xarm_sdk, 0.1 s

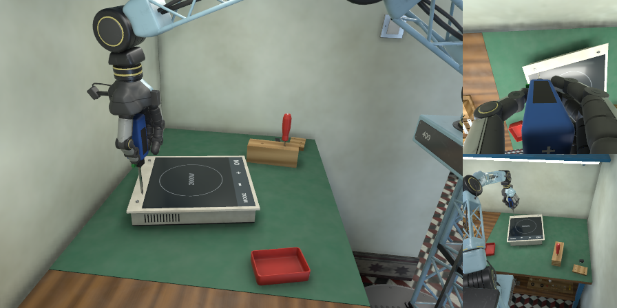R 910 35 223, -3 -8 -100, -19 -98 8, 36, tips 0 -29 176, 30 29 177, 0 30 178, -30 16 175. Base. Camera 685 741 557, 0 -90 -43, -100 -2 4
arm.set_servo_cartesian([910.3, 35.3, 223.3, 175.2, 0.8, -11.0])
arm.set_gripper_position(201)
arm.move_thumb(0.0, -29.2, 175.7)
arm.move_index(30.3, 28.8, 177.2)
arm.move_middle(0.0, 30.0, 177.8)
arm.move_ring(-30.3, 16.4, 174.6)
base.move(0.0, 0.0, 0.0)

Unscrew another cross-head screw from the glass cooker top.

arm.set_servo_cartesian([908.8, 41.9, 223.6, 175.3, 0.9, -11.0])
arm.set_gripper_position(118)
arm.move_thumb(0.0, -9.2, 169.1)
arm.move_index(30.3, 14.1, 172.4)
arm.move_middle(0.0, 12.4, 172.0)
arm.move_ring(-30.3, 16.5, 174.5)
base.move(-0.1, 0.0, 0.0)
